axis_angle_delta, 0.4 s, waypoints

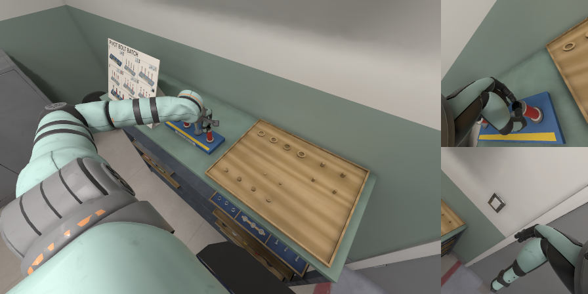R 405 -351 507, 0 0 -100, 100 0 0, 81, tips 13 -10 103, 18 89 104, 3 90 105. L 428 429 92, 0 0 -100, -88 -47 0, 7, tips 15 -24 91, 15 -51 92, 5 -36 62. Base. Head 40 47. Camera 98 52 581, 45 44 -77, 64 -76 -6

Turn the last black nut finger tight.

right position: 0.0 0.0 0.0; rotation: -1.00 0.03 -0.05 0.1
left position: 0.0 -0.1 -0.1; rotation: -0.01 0.02 -1.00 15.2; gripper: 0.0; thumb: 0.0 -0.8 -0.3; index: 0.1 0.6 -0.3; middle: 0.0 0.0 -0.5
base: 0.0 0.0 0.0
